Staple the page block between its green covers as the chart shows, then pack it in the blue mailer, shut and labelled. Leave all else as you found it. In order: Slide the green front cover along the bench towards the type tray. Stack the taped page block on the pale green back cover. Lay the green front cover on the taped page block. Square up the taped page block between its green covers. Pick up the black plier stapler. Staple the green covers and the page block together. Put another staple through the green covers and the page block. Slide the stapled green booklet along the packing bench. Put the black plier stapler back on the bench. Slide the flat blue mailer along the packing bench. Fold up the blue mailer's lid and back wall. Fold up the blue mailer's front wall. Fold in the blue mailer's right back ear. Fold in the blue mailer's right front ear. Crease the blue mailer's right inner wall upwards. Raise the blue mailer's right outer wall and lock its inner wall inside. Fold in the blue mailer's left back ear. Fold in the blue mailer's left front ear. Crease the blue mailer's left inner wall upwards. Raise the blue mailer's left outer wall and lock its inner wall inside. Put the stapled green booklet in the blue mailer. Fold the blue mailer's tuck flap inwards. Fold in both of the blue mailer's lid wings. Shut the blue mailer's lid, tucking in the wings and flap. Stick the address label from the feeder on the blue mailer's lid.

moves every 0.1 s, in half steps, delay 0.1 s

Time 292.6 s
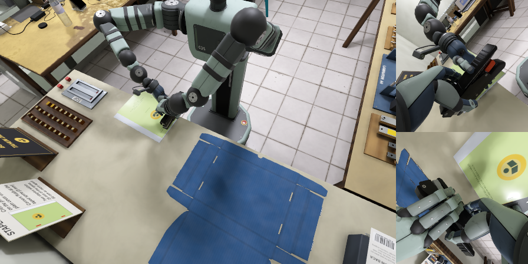C561 R463670376588499452498600495062t513505605i517581607m503578605r490579602e389625459 L459672368505599510583502445050t513492604i517429605m503430605r489429602e526582371

L502430502
L504416503
L510422499500498500500t500501500i500499500m500498500r500498500
Rt497528496m501489500r501492501 L533450478498486500500t500505500i500496500m500495500r500495500
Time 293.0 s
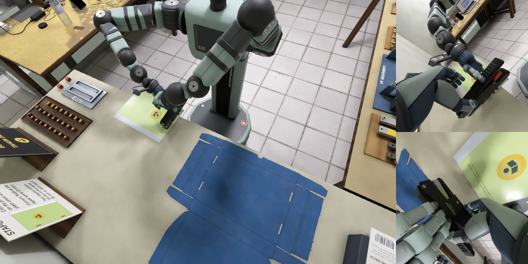C561 R463670376588499452498600495062t513505605i517581607m503578605r490579602e389625459 L459658368504599510583502445051t513492604i517429605m503430605r489429602e530577374

L558482458496472499500t500508500i500492500m500492500r500492500
L572498448496466499500t500510500i500490500m500490500r500490500
Rt499528496i500488502r500493500 L572500448496466501500t500511500i500489500m500489500r501490500
L572498450494466501500t500511499i500490499m500489500r501489500
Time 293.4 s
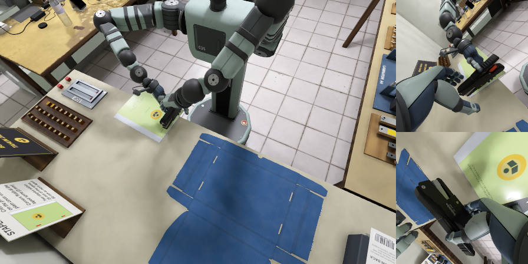C561 R463670376588499452498600495062t512505605i517581607m504578606r490579603e389625459 L472654358502600508594501466074t512504605i517417605m503418605r489418603e543570377

L572498450494466499500
L572498450496466499500e552490505
L572498450496466499500e550494505
L572498450494466499500
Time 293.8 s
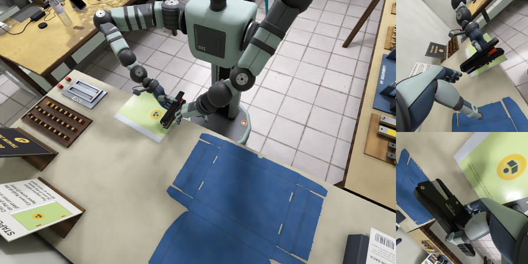C561 R463670376588499452498600495063t512504605i517581607m504577606r490578602e389625459 L485654348501600505599500487081t512510603i517411604m503411605r490410603e552567379

L572498448494466499500
L570498449494466499500
Rt501529496i499488502m500491500 L565500455496468499500
L542498472496480499500
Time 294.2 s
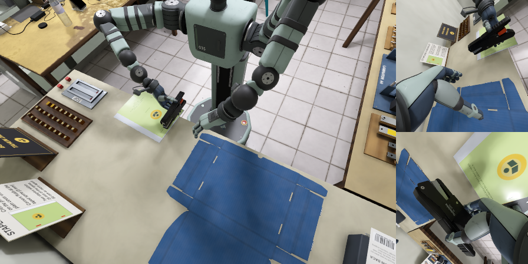C561 R464670376588499452498600495063t512504605i517581607m504577606r490578602e389625459 L500654336500600501599499513081t512510603i517411604m503411605r490410603e561566382

hold
hold
L500500502500500500500
R498496502498498502500
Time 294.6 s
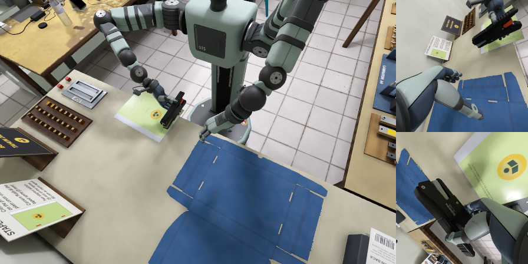C561 R463670376588499452498600495063t512504605i517581607m503577606r489578602e389625459 L503654334501600500598499519081t512510603i517411604m503411605r490410603e563566382

R490494499490492511500
R480492497485486522500
R476490497480484527500
R474490496480482527500
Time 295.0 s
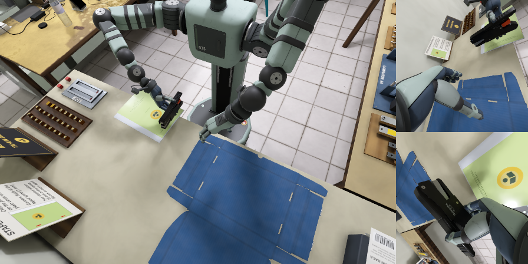C561 R460669375591505458488598487063t512504605i517581607m503577606r489578602e390623459 L504654333500600500598500519081t512510603i517411604m503411605r490410603e563566382

R474490496480482525500
R474490496480482525500
R476488497480482527500t501529496i500489501
R476488497480482527500
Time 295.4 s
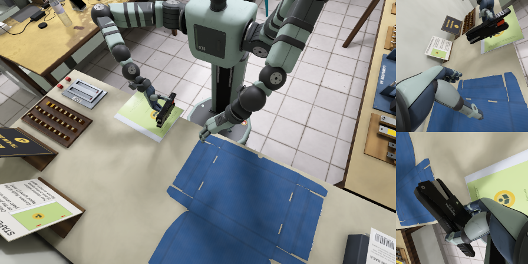C561 R455668374593518469472591470063t512504605i517582607m503577606r489578602e390619460 L504654333500600500598500519081t512510603i517411604m503411605r490410603e563566382

R476490497480482525500
R474490496480484525500
R474488496478484525500
R476490497480482527500
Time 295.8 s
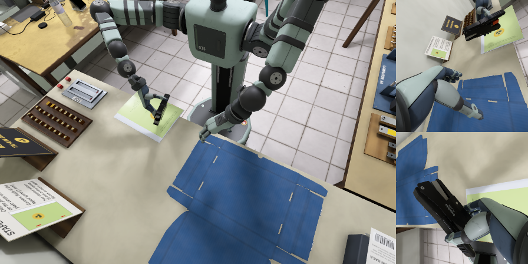C561 R449667374592532477461579452063t512503605i517582606m503577606r489577602e390615460 L504654333500600500598500519081t512510603i517411604m503411605r490410603e563566382

R476490497480482527500
R476488497480482525500
R476488497480482525500
R478490499480482525500
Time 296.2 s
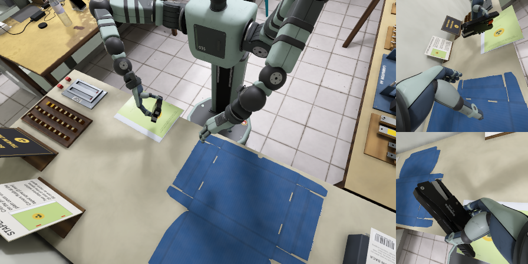C561 R444665373587547483454562436063t512503605i517581606m503577606r489577602e391613462 L504654333500600500598500519081t512510603i517411604m503411605r490410603e563566382

R478490499480484525500e499502508
R476490499480484525500t502531496i500490501m500493499
R476490499480482527500
R478488497480482527500
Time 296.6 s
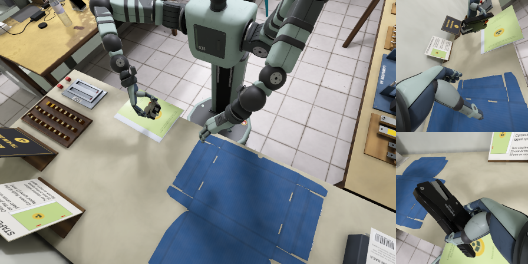C561 R438664372578561486453542422063t512503605i517581606m503576606r489577602e391612464 L504654333500600500598500519081t512510603i517411604m503411605r490410603e564566382

R478488497480482525500 L502498502
R478490499480482525500
R478490499480482525500
R478488499480484525500
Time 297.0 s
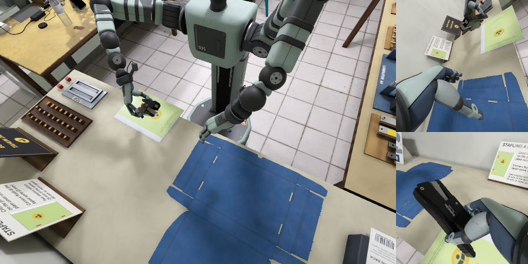C561 R432663371567573485458521412063t512503605i517581606m503576606r489577602e391611466 L504654333500600500598500519081t512510603i517411604m503411605r490410603e564566383

R478488499478484525500
R480490499481484524500
R488494500488490514500
R496496501495496505500
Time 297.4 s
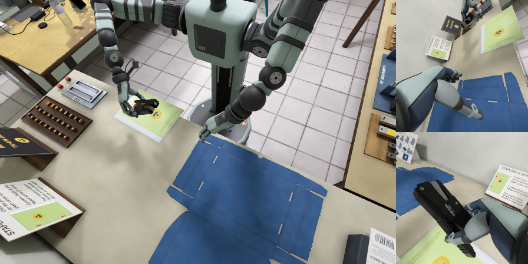C561 R427662370554582481467500406063t512503605i517581607m503576606r489577602e390612470 L503654334500600500598500519081t512510603i517411604m503411605r490410603e563566383

hold
R502496500500500500500
B501499500
B505493500
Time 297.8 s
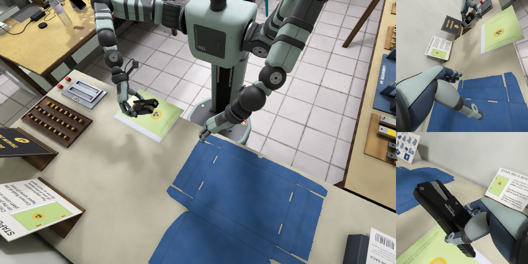C561 R427662370554582481468500405063t512503605i517581607m503576606r489577602e390612470 L503654334500600500598500519081t512510603i517411604m503411605r490410603e563566382

R502498502 B512482500
B520470501
B527460501
B531454500
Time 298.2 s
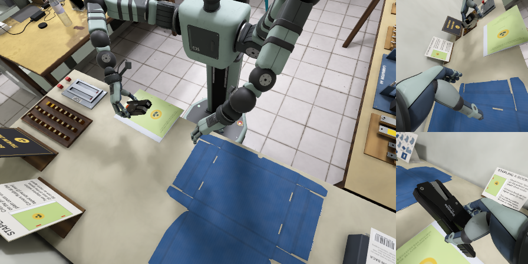C561 R417661369554582481468499405063t512503605i517581607m503576606r489577602e382612469 L494654333500600500598500519081t512510603i517411604m503411605r490410603e555566382

B532452500
Rt503531496i499491501m501493500 B530455501
B526462501
B520471500
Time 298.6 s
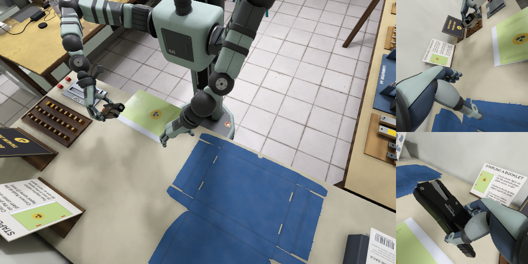C561 R392662367555582481468500405063t513503605i517581606m503577606r489577602e358612467 L468654331501600500598499519081t512510603i517411604m503411605r490410603e531566380

B511483500
hold
hold
hold
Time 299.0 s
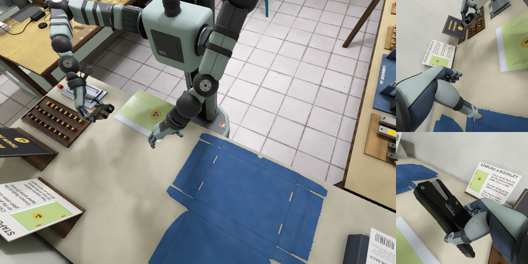C561 R385662367554582481468500405063t513503605i516581606m503576606r489577602e348612466 L461654330501600500598499519081t512510603i517411604m503411605r490410603e522566380

hold
hold
hold
hold
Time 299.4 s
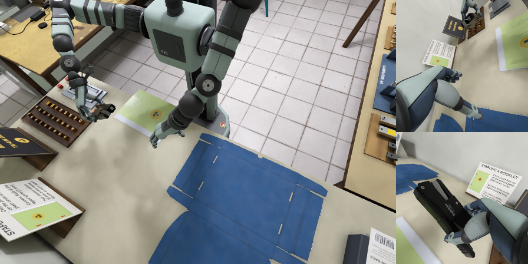C561 R385662367554582481468500405063t513503605i516581606m503576606r489577602e348612466 L462654330501600500598499519081t512510603i517411604m503411605r490410603e522566379

hold
hold
hold
R480514467504504513500
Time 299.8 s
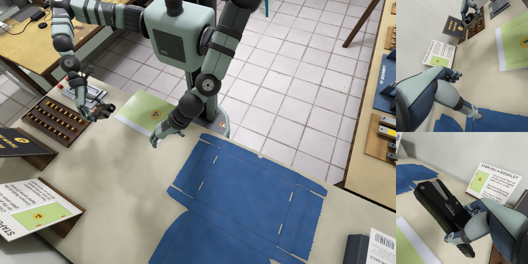C561 R385662367554582481468500405063t513503605i516581606m503576606r489577602e348612467 L462654330500600500598500519081t512510603i517411604m503411605r490410603e522566379

R461528434511506526500
R455534419514508530500
R455536419514508530500
R455534421512508532500
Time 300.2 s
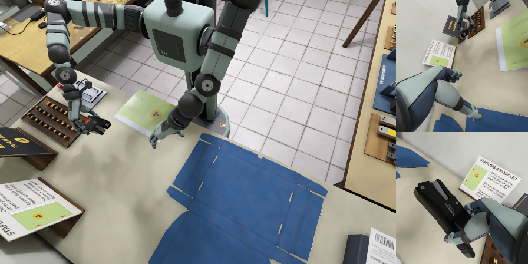C561 R377668353539591486464501407063t513503605i516581606m503576606r489577602e351608452 L462654330500600500598499519081t512510603i517411604m503411605r490410603e522566379

R454532423512508532500
R454534423512508532500
R454534423512508532500
R455536421512508532500t500531496r501496501
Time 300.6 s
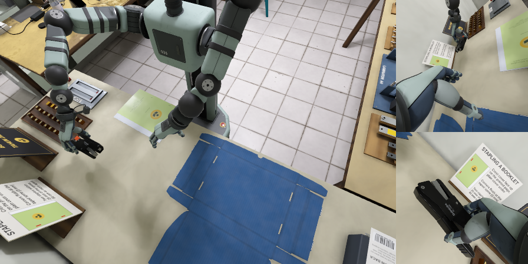C561 R366677336517598494458501409063t514503605i516581606m503576606r489577602e361606430 L462654330500600500598500519081t512510603i517411604m503411605r490410603e522566379

R458534425512508530500
R472534452r501495501
R488534482501502506500
R494536499
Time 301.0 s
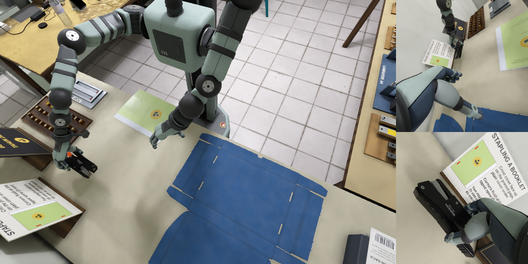C561 R359685323501600500454501411063t513503605i516581606m503576606r490577603e375612412 L462654330500600500598500519081t512510603i517411604m503411605r490410603e522566380

R496536499
R497538495i500491502r500496500
R497536495
R500520498
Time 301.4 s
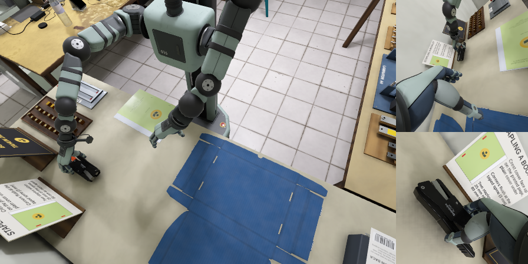C561 R357694322500600500454501411063t513503605i517581607m503577606r490577603e377619409 L462654330500600500598500519081t512510603i517411604m503411605r490410603e522566380

hold
R499494504498500502500
hold
R499496504
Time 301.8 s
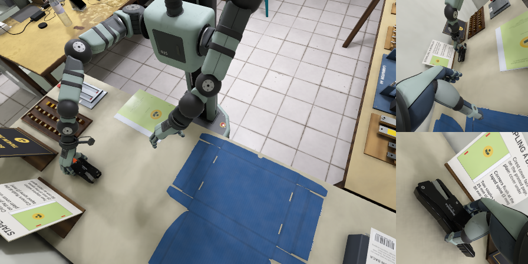C561 R357696321500600500454500411063t513504605i517581607m503577606r490578603e377621408 L462654330500600500598500519081t512510603i517411604m503411605r490410603e522566380

hold
R501502504
R501506504
R501508504
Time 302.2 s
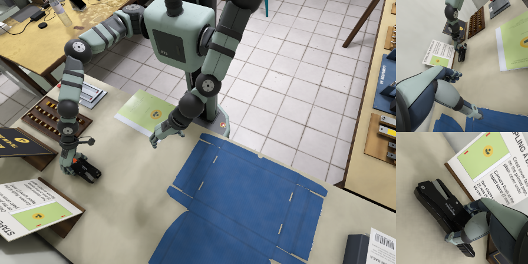C561 R357696321500600500454500411063t513504605i517581607m503577606r490578603e377621408 L462654330500600500598500519081t512510603i517411604m503411605r490410603e522566380

R502508502
R502508502
R502508502
R501496504
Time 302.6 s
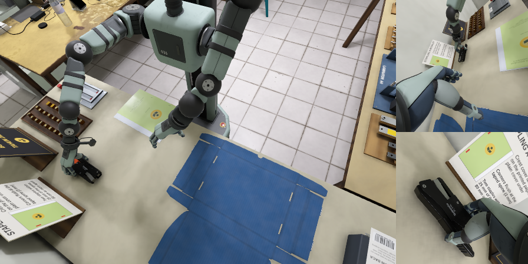C561 R357698321500600499454499411063t513504605i516581607m504577606r490578603e377623408 L462654330500600500598500519081t512510603i517411604m503411605r490410603e522566379

hold
hold
hold
hold
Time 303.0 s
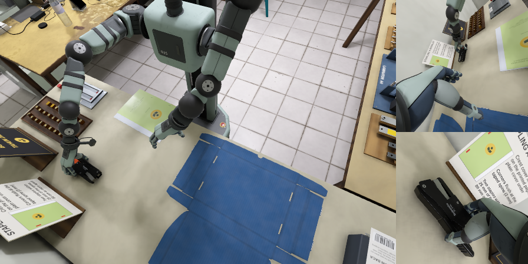C561 R357698321500600500454500411063t513504605i516581607m504577606r490578603e377622408 L462654330500600500598500519081t512510603i517411604m503411605r490410603e522566379

hold
R500498502500500500500t500517499i501495501m500495500r500497500
Rt500502500i500499500m500499500r500499500
Rt500499500i500501500m500501500r500501500
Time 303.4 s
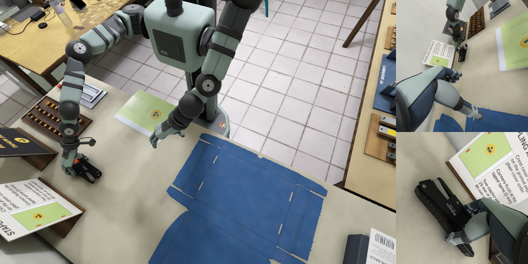C561 R357698321500600500454500411065t513502605i517582606m504578606r490579603e377622408 L462654330500600500598500519081t512510603i517411604m503411605r490410603e522566380

hold
Rt500503501i500501500r500501500
Rt500504501m500500501
Rt499502501i500498501m500503500r500503500
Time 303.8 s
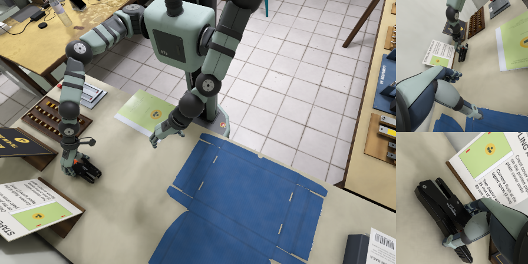C561 R357698321500600500454500411075t513496604i517585605m504580606r490581603e377622408 L462654330500600500598500519081t512510603i517411604m503411605r490410603e522566379

Rt499496500i501500500m500510499r500506500
Rt499495499i501502499m500511498r500507500
Rt499496499i501503499m500506499r500506499
Rt500497499i501503499
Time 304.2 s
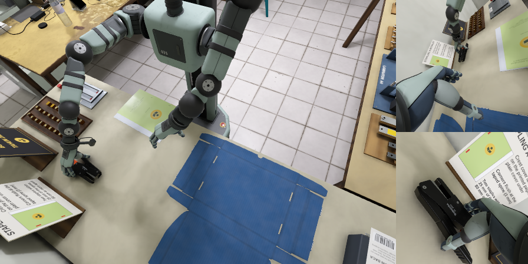C561 R357698321500600500454500411081t513490603i517586605m503590605r490588603e378622408 L462654330500600500598500519081t512510603i517411604m503411605r490410603e522566379

Rm500499500
Rt500501500i500501500
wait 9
R499498506
hold
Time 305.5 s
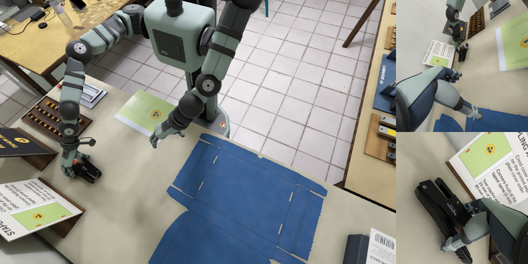C561 R357698321500600500454500411081t512490603i518589604m503590605r490590602e377622408 L462654330500600500598500519081t512510603i517411604m503411605r490410603e522566379

hold
hold
hold
R500470502
R499442504
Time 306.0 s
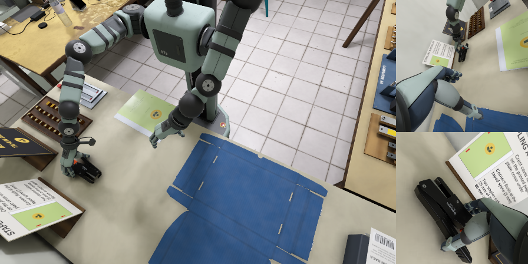C561 R357697322500600500454500411081t512490603i518589604m503590605r490590602e377621408 L462654330500600500598500519081t512510603i517411604m503411605r490410603e522566379

R499426504
R503430510
R507436539502492500500
R510442572502482500500
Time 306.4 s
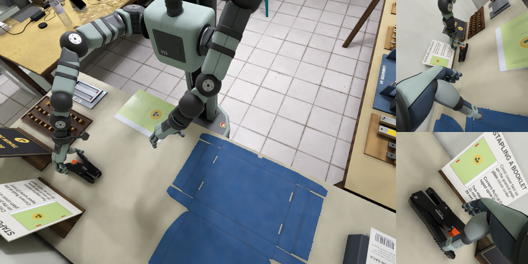C561 R357684322500600500454500411081t512490603i518589604m503590605r490590602e377613410 L462654330500600500598500519081t512510603i517411604m503411605r490410603e522566379

R513444591500478498500
R515444595500478498500e447452591
R515444591500478498500e455462591
R516444589500480498500e465466590
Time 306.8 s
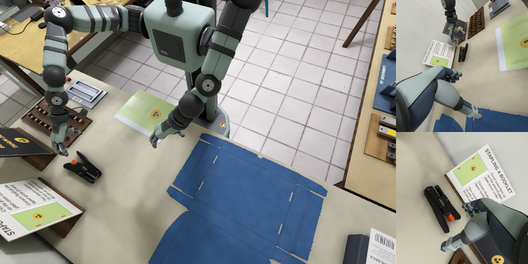C561 R360672339500600500467500405081t512490603i518589604m503590605r490590602e365600428 L462654330500600500598500519081t512510603i517411604m503411605r490410603e522566379

R516444589502480498500e473472591
R514448585502480500500
R511468554502486500500
R503488521
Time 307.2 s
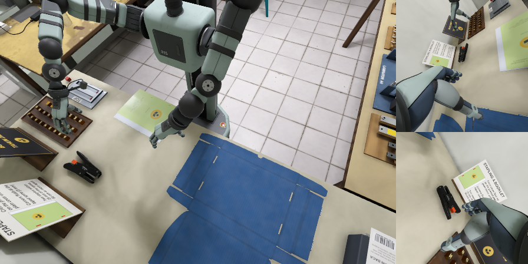C561 R363660358500600500482500402081t512490603i518589604m503590605r490590602e359593449 L462654330500600500598500519081t512510603i517411604m503411605r490410603e522566379

R500500502
hold
hold
hold
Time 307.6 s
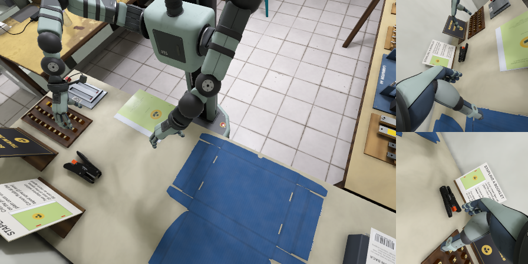C561 R363659360500600501484500401081t512490603i518589604m503590605r490590602e358593451 L462654330500600500598500519081t512510603i517411604m503411605r490410603e522566379

hold
hold
hold
hold
